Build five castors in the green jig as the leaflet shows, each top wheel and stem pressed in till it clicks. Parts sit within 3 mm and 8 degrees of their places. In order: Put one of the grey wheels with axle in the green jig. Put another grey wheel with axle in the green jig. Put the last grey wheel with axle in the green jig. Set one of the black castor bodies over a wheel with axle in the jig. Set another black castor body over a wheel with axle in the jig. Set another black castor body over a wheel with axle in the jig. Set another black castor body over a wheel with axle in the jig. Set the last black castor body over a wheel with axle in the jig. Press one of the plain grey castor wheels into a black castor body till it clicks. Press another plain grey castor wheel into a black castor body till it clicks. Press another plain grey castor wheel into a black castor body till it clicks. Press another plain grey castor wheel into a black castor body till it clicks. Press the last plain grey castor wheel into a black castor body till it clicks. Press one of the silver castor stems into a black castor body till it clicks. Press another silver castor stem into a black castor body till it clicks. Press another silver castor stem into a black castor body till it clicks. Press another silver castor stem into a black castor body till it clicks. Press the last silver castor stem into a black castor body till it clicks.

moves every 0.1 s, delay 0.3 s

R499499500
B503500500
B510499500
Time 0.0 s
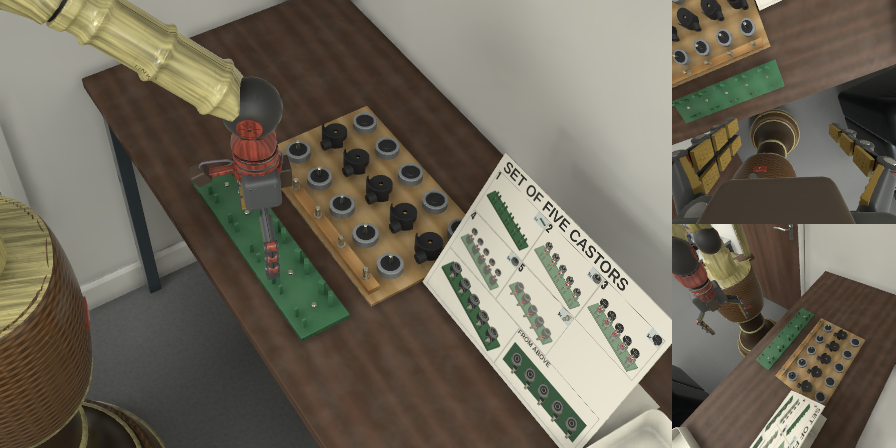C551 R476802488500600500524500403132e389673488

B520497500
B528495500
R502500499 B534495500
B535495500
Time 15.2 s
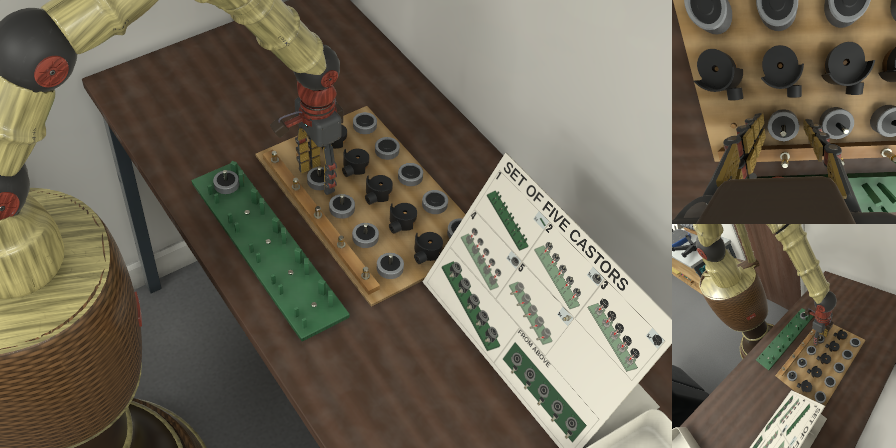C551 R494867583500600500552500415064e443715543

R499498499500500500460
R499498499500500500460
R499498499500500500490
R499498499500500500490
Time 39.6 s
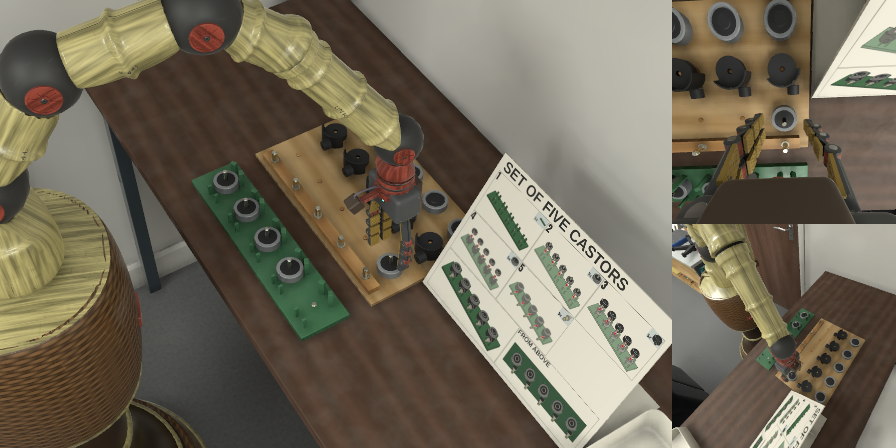C551 R528858529500600500553500415064e457712511

R499519499
R499520499
R498516499499500500500
R500506499
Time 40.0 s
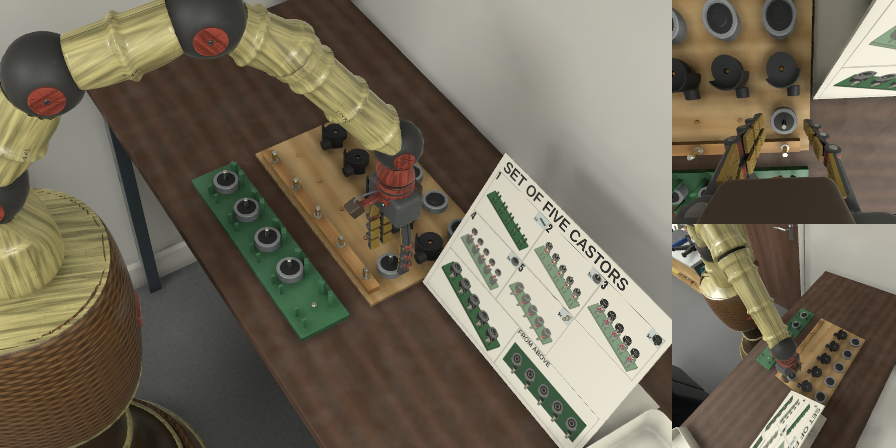C551 R528861529500600500553500415064e458714511

R499501499
hold
R499499499501500500460
R499499499501500500460
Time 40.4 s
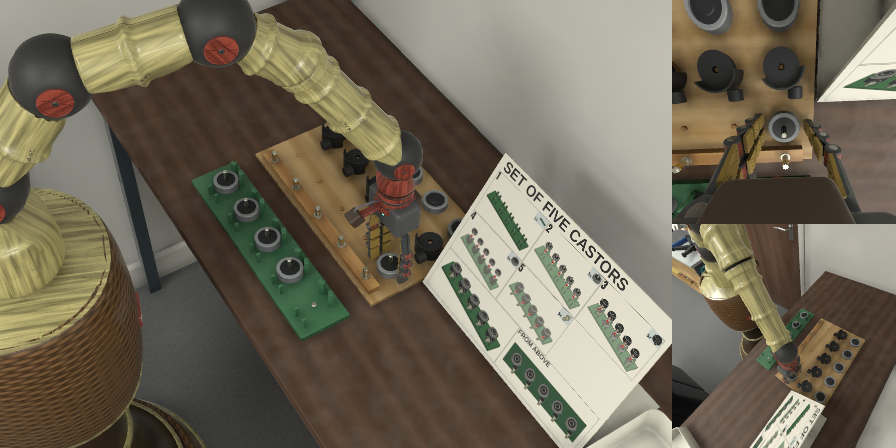C551 R528867529500600499553499415064e461718512

R499499499500500500460
hold
R499498499
R499498499500500500460
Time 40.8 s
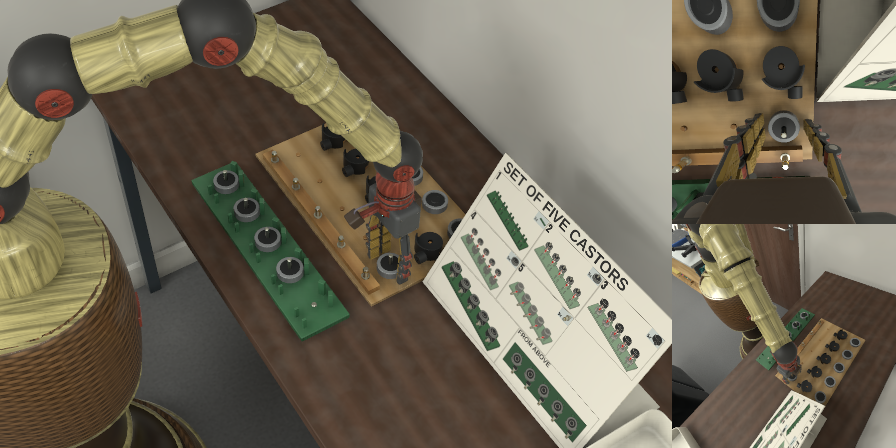C551 R528867529500600500553500415063e461719512

R499498499500500500460
R500498499500500500490
R500498499500500500490
R499498499500500499490
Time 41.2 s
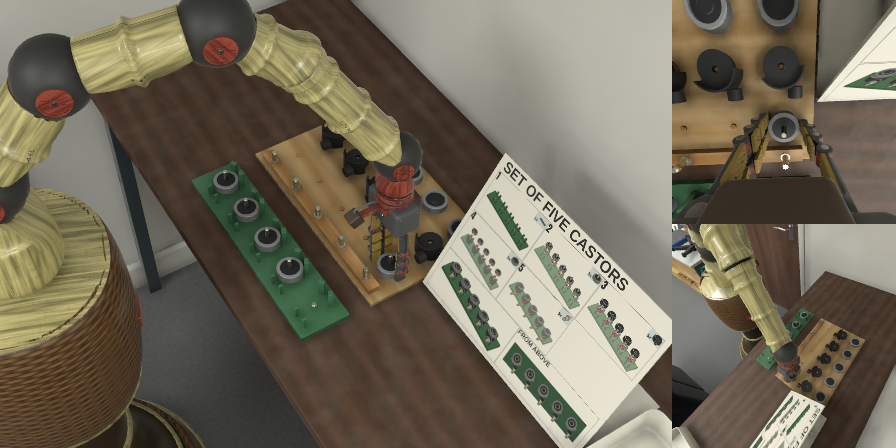C551 R528867529500600499553499415048e461719512

hold
R499498499
hold
hold
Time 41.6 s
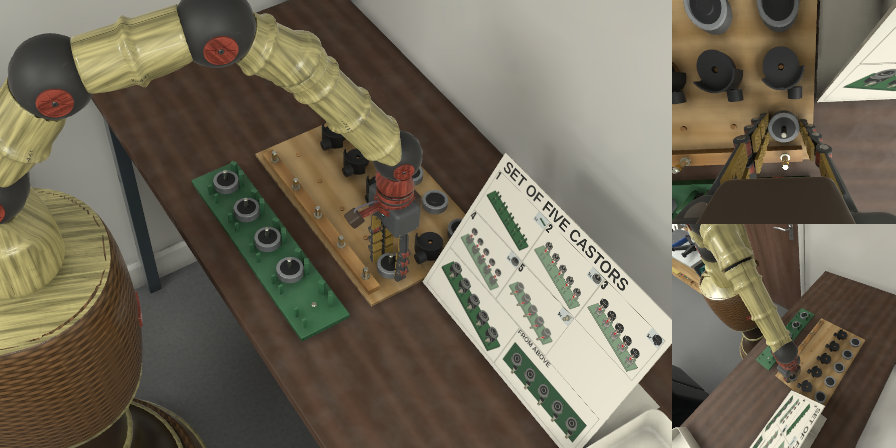C551 R528867529501600499553499415047e461719512

hold
hold
R499492499
R499485499
R498472498
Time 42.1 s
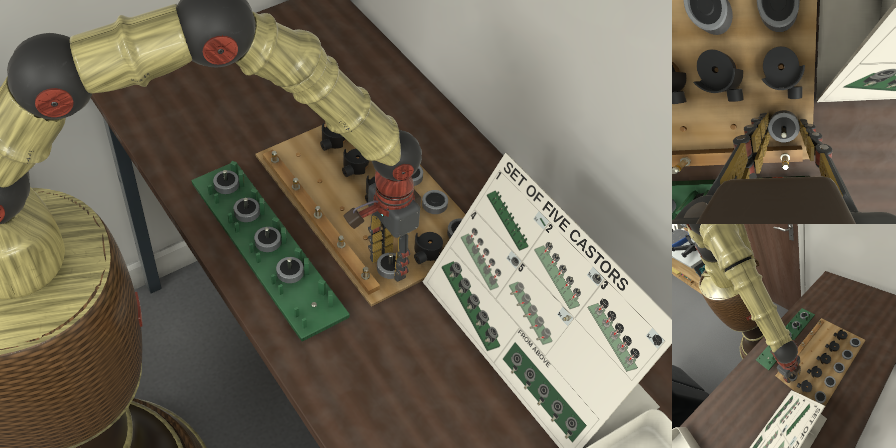C551 R528867529501600499553499415047e461718512

R494464496
R480464487
R463474477501500501500
R452487470
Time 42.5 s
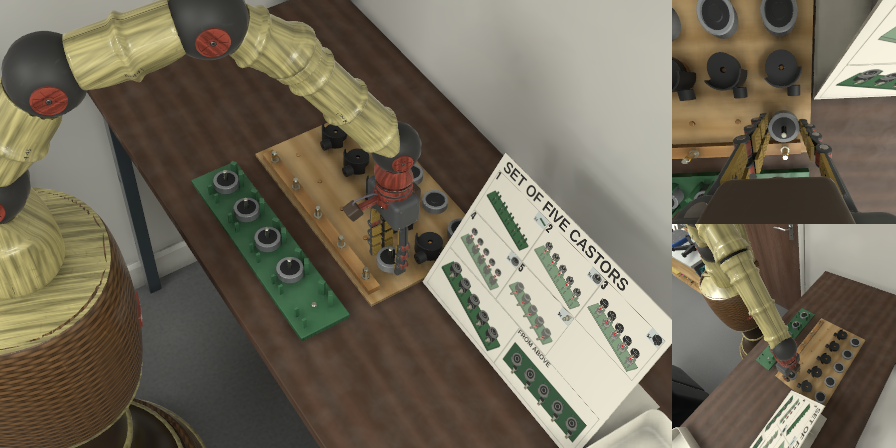C551 R527858529501600499553499415047e457712511

R450493469
R450498469
R453498471
R461501476
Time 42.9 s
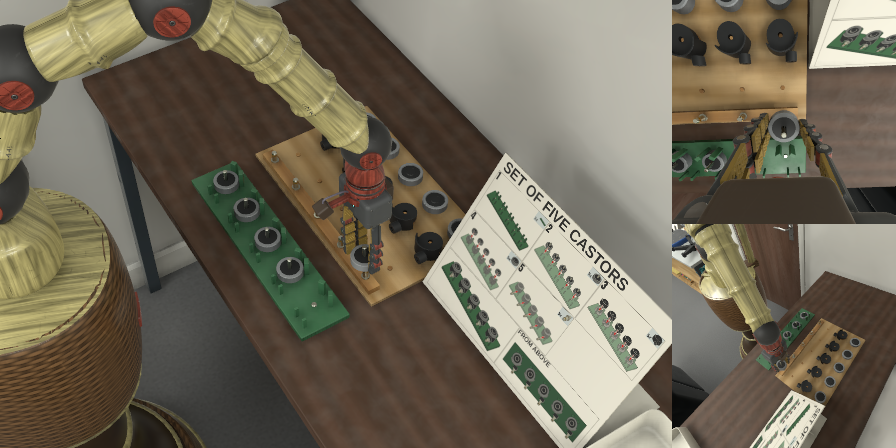C551 R510852518501600501553500415047e446700505

R470505482
R483509490
R493511495
R498508498
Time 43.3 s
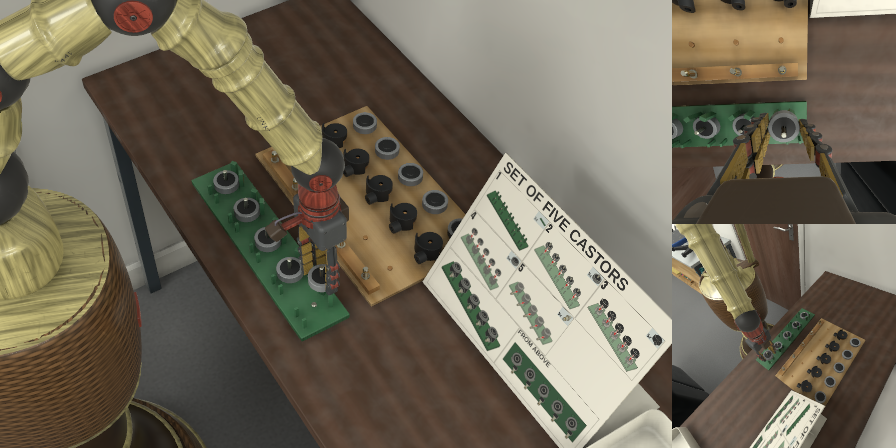C551 R496852509501600501553500415047e439695500

R499504499
hold
hold
R499502500
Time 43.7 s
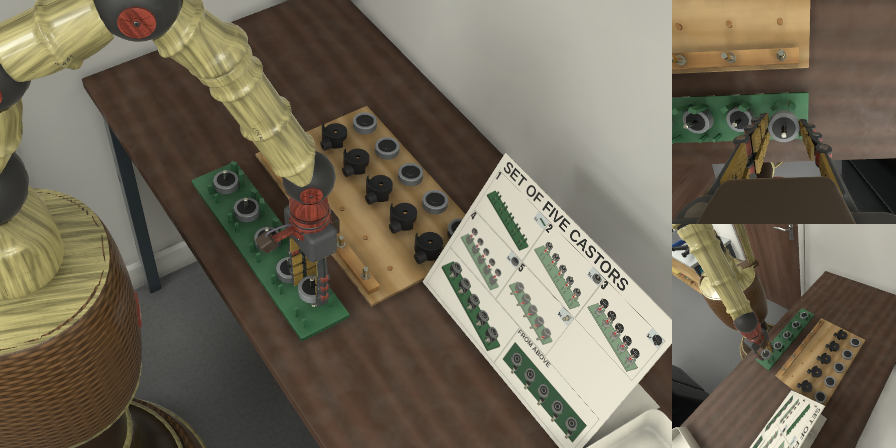C551 R493857507500600500553500415047e441697500

R500507500
R500514500
R500517499
R499516499
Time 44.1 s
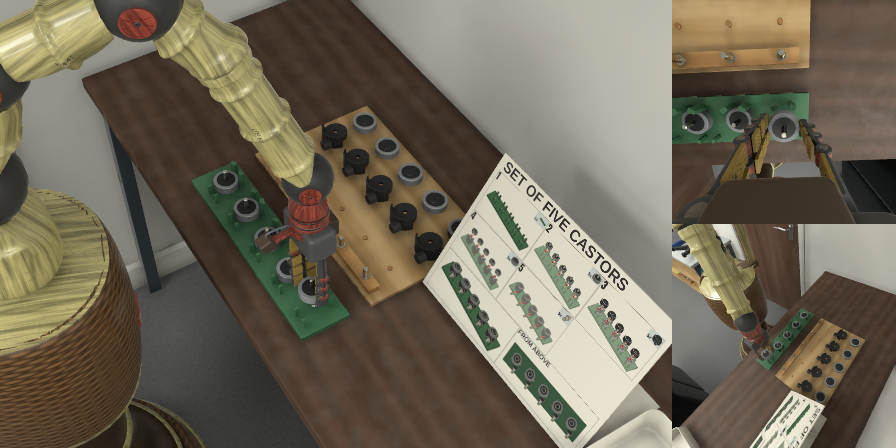C551 R492857507500600500553500415047e441697500

R499511499
R499507500
R499505500
hold
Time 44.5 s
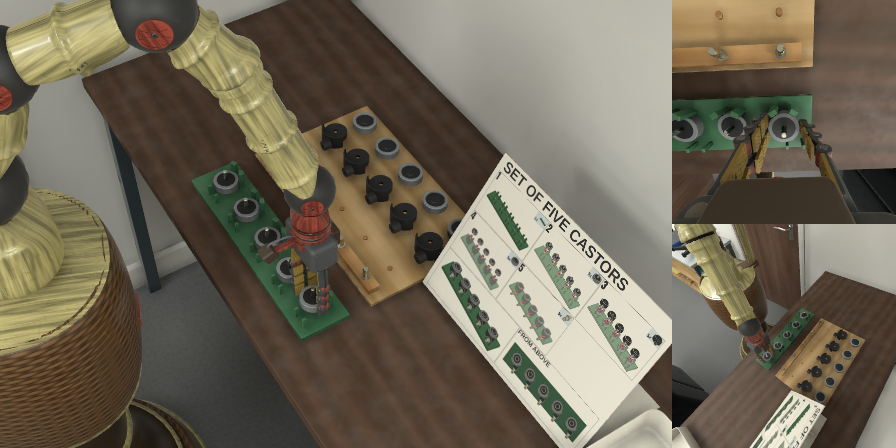C551 R493864507500600500553500415047e445702500

hold
hold
R499498499
hold
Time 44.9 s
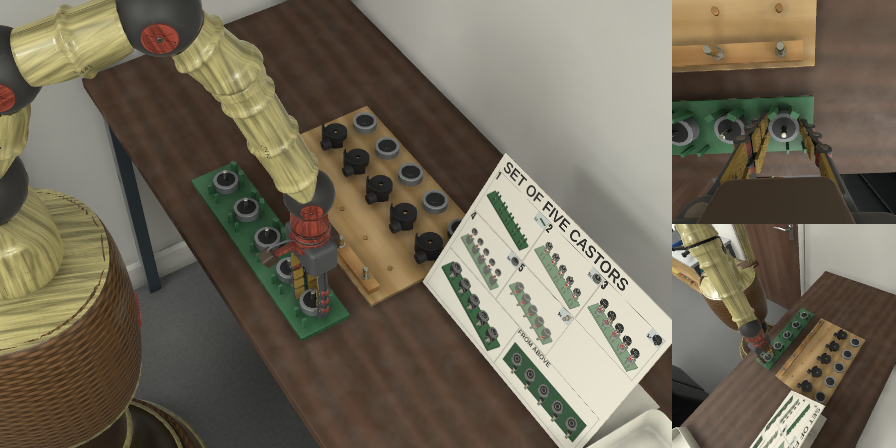C551 R493866508500600500553500415047e446704501

R499499499500500500510
hold
hold
hold
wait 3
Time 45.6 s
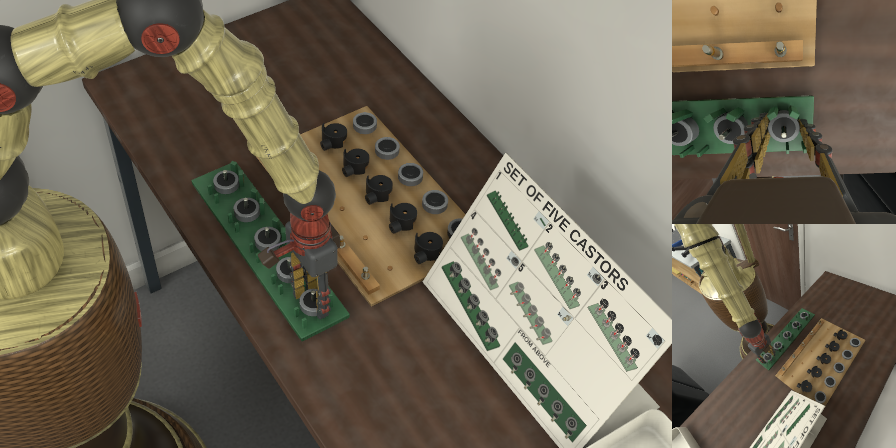C551 R493866508500600500553500415050e446704500

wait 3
R499493500500500500509
R499486500
R500474501
R500466505
